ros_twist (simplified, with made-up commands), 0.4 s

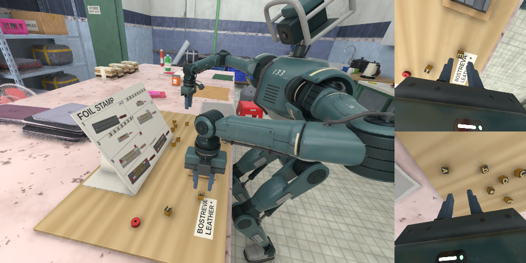R 435 -286 101, 1 0 -100, 46 89 0, 32. L 409 323 79, 1 0 -100, -98 21 -1, 32. Base. Camera 478 714 480, -9 -87 -48, -100 7 6

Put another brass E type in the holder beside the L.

right_twist: {linear: {x: 0.000, y: 0.000, z: 0.000}, angular: {x: 0.00, y: 0.00, z: 0.00}}
right_gripper: {position: 0.032}
left_twist: {linear: {x: 0.002, y: 0.001, z: -0.088}, angular: {x: 0.01, y: 0.01, z: -0.01}}
left_gripper: {position: 0.032}
cmd_vel: {linear: {x: 0.000, y: 0.000}, angular: {z: 0.000}}
